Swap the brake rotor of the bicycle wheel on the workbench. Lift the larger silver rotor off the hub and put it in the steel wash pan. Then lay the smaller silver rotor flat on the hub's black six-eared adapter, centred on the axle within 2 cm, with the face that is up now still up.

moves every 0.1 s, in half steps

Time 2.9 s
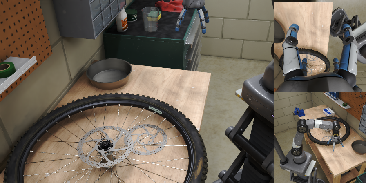C536 R551620528499600501547501412126t500427623i572500623m500572623r428500623e606555487

R500498500t500501500i499500500m500499500r501500500
R499500496501504502500t500512500i488500500m500488500r512500500
R497502491501508502500
R491506480504516505500t500511499i490500499m500490499r510500499
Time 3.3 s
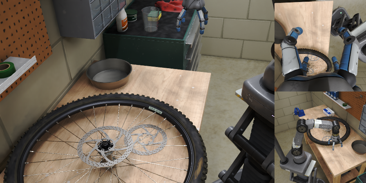C536 R550620527498600501543502410110t500438624i562500624m500562624r438500624e606555487

R483510468505528509500t500507499i490500499m500490499r510500499
R476516453504540513500t500506500i489500500m500489500r511500500
R471520442503548516500t500505500i488500500m500488500r512500500
R466522435501554521500t500505500i488500500m500488500r512500500
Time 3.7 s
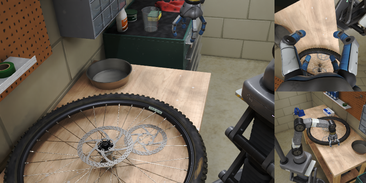C536 R544625516489599506513508401091t500446623i550500623m500550623r450500623e609553482

R465524432497558524500t500506500i488500500m500488500r512500500
R465526432494560525500t500508500i488500500m500488500r512500500
R465526432490560527500t500509500i488500500m500488500r512500500
R465526432484558528500t500509500i488500500m500488500r512500500
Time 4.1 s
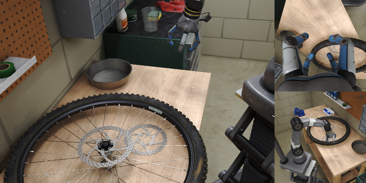C536 R537630503476597509474502403071t500453623i538500623m500538623r462500623e612552477

R465524432480558528500t500510500i488500500m500488500r512500500
R463524432477558526500t500512500i489500500m500489500r511500500
R463526432473556526500t500512500i495500500m500495500r505500500
R465526433468554525500t500512500i496500500m500496500r504500500
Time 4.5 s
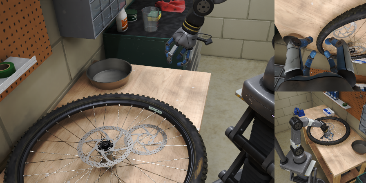C536 R528636486459591506436475428044t500468623i526500623m500526623r474500623e612552475

R467524437466554524500t500503499i493500498m500493498r507500498
R467524439463552523500t500513495i478500490m500478490r522500490
R468522441463548521500t500505499i493500498m500493498r507500498
R469522443470532518500t500515495i484500492m500484492r516500492
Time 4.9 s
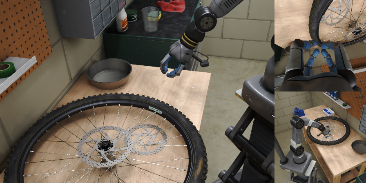C536 R521641472446584500422450464021t500479621i512500619m500512619r488500619e608553473

R469522443481510519500t500498503i512500505m500512505r488500505
R469522445489498518500
R471520444491496518500
R471520442490494516500
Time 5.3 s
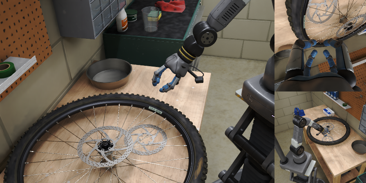C536 R514646460436576493429437469032t500477623i522500623m500522623r478500623e601555470

R471520442490494516500
R471520442480506515500
R471522442462522512500
R471522444450532508500
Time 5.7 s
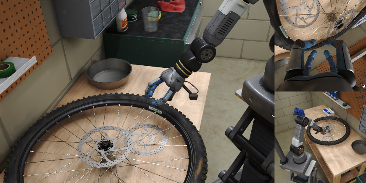C536 R508650449429569486433428484034t500476623i524500623m500524623r477500623e592559466

R471520444445534505500
R472520446445532505500
R472520448444530504500
R475516456450526502500
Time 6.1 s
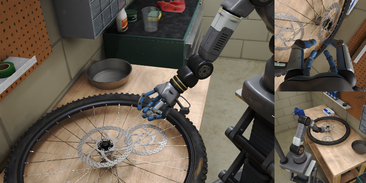C536 R502654436423559478437429529034t500476623i524500623m500524623r476500623e584565461

R479514463456522502500
R487510473468516500500
R492504484479510501500
R496500495487504500500
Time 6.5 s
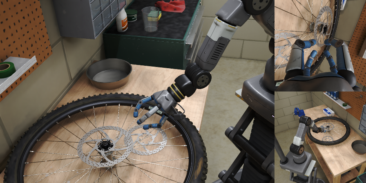C536 R498657430420554474442439554034t500476623i524500623m500524623r476500623e580570457

hold
R501498502
hold
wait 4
R503496503
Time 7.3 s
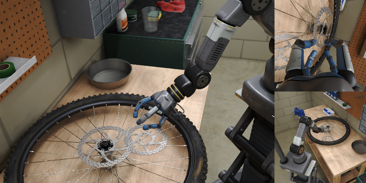C536 R498657429420553473442440555034t500476623i524500623m500524623r476500623e579570457

hold
R501496504
hold
hold
R500508500498500507500
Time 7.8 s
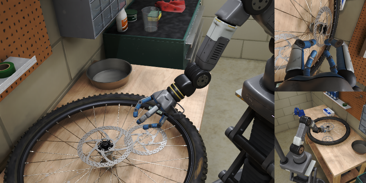C536 R498657430420553473442440555034t500476623i524500623m500524623r476500623e580570458

R499520496496500514500
R495534491492498521500
R492544488490498528500
R487540487492498528500
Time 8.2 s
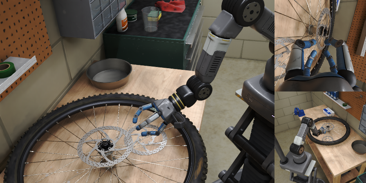C536 R496664427413540470450435558034t500476623i524500623m500524623r476500623e572579454

R481528487492498521500
R475516489495500516500
R474508492496500512500
R479504494497500509500
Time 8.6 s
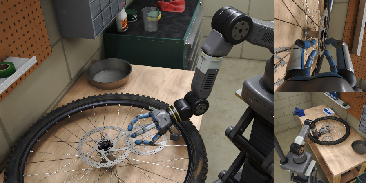C536 R491668424409527468458432560034t500476623i524500623m500524623r476500623e567589452

R485502499
R494498500499500503500
hold
hold
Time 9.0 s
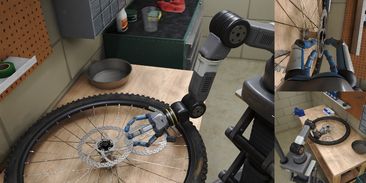C536 R489668424409524468460431561034t500476623i524500623m500524623r476500623e566591452

R501498502
Rt500506500i495500500m500495500r505500500
hold
Rt500506500i495500500m500495500r505500500
Rt500506500i495500500m500495500r505500500
